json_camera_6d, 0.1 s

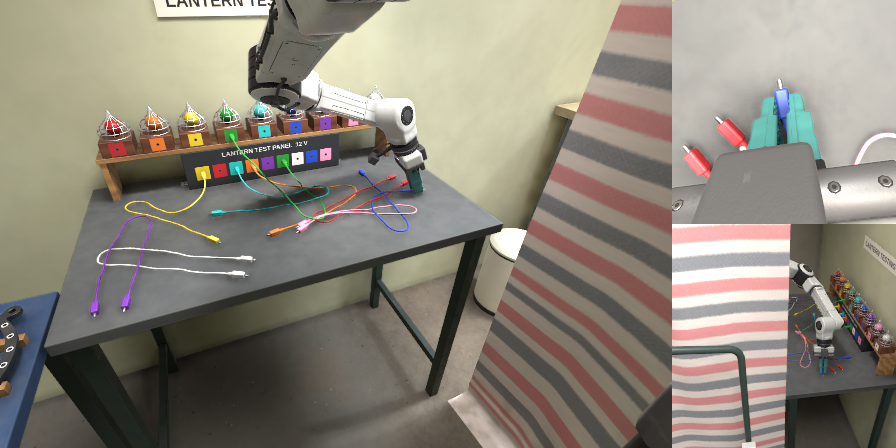R 226 -105 992, 36 72 59, 22 55 -80, 11. Base. Camera 1309, 1 -83 -56
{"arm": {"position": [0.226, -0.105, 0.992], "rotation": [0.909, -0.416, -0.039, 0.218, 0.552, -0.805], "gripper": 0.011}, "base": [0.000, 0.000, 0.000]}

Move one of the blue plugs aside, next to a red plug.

{"arm": {"position": [0.226, -0.103, 0.993], "rotation": [0.908, -0.417, -0.038, 0.221, 0.554, -0.803], "gripper": 0.022}, "base": [0.000, 0.000, 0.000]}
